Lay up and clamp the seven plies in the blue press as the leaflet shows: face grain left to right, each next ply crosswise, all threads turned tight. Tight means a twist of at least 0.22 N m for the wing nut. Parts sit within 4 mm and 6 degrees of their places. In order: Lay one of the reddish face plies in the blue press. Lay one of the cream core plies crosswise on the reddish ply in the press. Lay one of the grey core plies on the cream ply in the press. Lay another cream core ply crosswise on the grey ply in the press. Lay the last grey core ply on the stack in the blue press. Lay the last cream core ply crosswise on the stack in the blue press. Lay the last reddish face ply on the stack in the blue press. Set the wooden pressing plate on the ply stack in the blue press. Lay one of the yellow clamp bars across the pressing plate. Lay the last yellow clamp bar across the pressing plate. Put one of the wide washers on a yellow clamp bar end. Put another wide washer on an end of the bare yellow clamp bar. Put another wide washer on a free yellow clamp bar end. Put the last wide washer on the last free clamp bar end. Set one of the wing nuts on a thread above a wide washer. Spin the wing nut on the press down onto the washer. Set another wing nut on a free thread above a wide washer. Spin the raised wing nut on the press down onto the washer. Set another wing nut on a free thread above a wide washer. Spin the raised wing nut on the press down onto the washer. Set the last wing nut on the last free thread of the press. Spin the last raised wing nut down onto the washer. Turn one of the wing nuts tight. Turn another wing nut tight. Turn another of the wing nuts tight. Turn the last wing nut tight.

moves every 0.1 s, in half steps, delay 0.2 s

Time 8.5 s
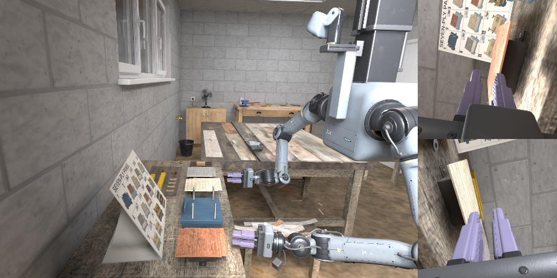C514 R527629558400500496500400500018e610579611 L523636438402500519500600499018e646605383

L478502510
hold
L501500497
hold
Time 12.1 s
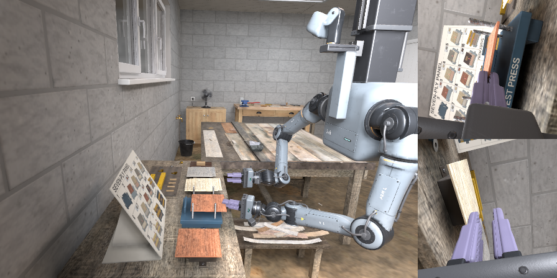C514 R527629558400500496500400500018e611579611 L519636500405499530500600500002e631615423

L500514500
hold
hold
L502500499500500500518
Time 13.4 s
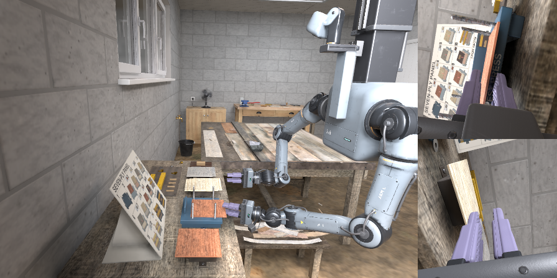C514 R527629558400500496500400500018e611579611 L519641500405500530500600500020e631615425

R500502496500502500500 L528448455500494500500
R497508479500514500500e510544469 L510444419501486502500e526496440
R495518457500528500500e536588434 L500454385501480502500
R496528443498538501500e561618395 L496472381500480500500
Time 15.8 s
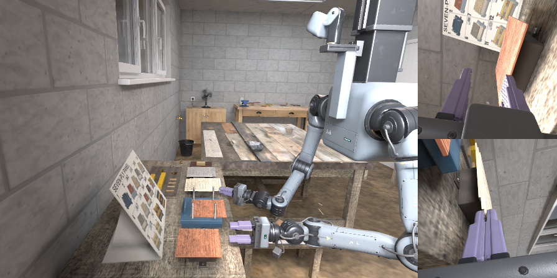C514 R517639543412499547501400500002e625614559 L521631440400500496500600500042e646611396

R501448493499488498500e536500528
R499424482500466500500e549488576
R501416470501444502500
R504432461502428503500
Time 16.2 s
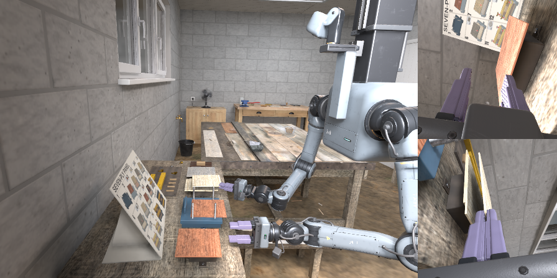C514 R517631541408501540500400501002e629614561 L521631440400500496500600500042e646611396

R506454453501422502500
R510472449500420500500
R515486446500420500500
R517496449502418499500e454402594
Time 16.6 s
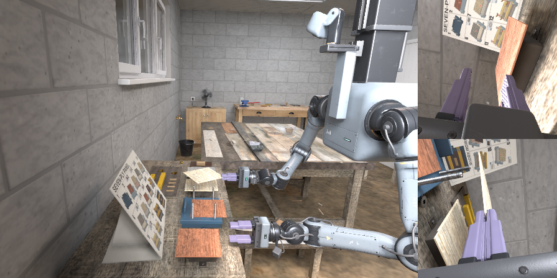C514 R518617532401499489501400500002e634602592 L521631440400500496500600500042e646611396

R520504454502418499500e447416569 L500500500
R521512459502420499500e446440539
R521522463501428497500e446466514
R516530475501446497500
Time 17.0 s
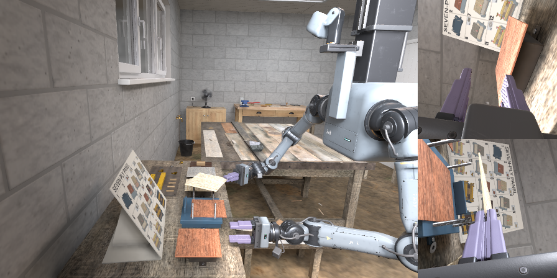C514 R522616521425500434501400499002e625582612 L521631440400500496500600500042e646611396

R511528487500466500500
R506518494500482500500
R501508497
hold
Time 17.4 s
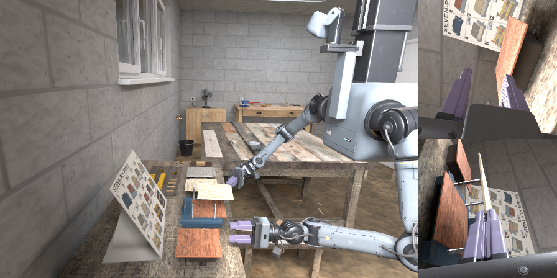C514 R526621516452500412501400500002e616579613 L521631440400500496500600500042e646611396

hold
R500514500
R500528500
R502544499497500499500
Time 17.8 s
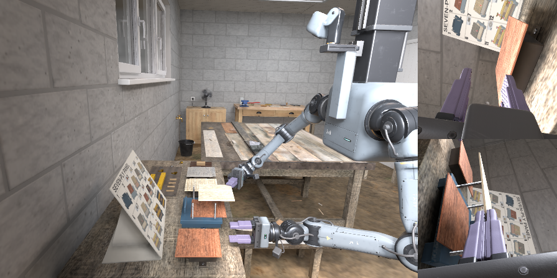C514 R526622516453500412500400499002e615579613 L521631440400500496500600500042e646611396

R500554500
R500554500500500500500
R500548500
R500538500
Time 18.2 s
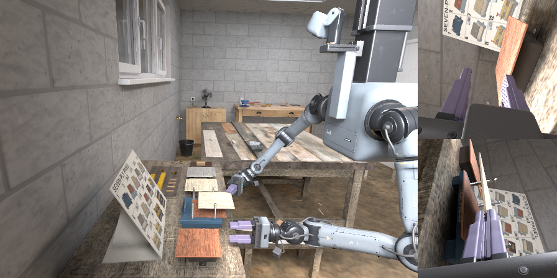C514 R526633516453500411500400500002e615584609 L522631440400500496500600500042e646611396

R500528500
R500514500
hold
hold
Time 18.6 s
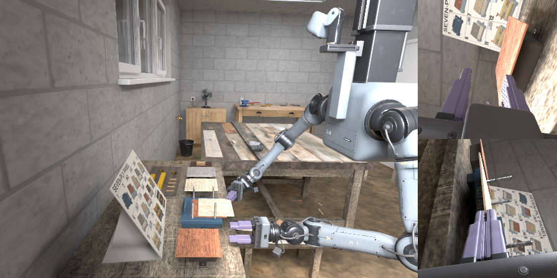C514 R526640516453500412500400500002e614588605 L521631440400500496500600500042e646611396

R500500500500500500518
hold
hold
hold
hold
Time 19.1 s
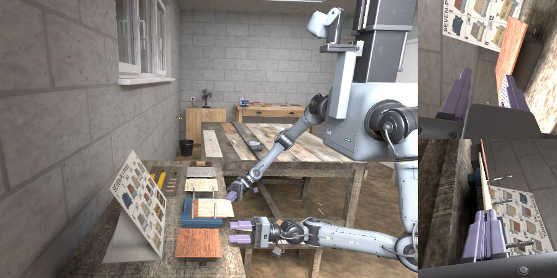C514 R526640516453500412500400500002e614588605 L521631440400500496500600500042e646611396

hold
R506500510
R516500528
R518498561500508500500
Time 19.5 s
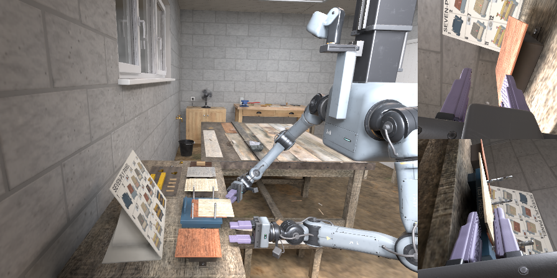C514 R526640516453500411500400500020e614588605 L521631440400500496500600500042e646611396

R511494594500522500497e545474536
R501490621500534500497e555472538
R491488636500544500500e562476529
R483488642500550500500e560480522
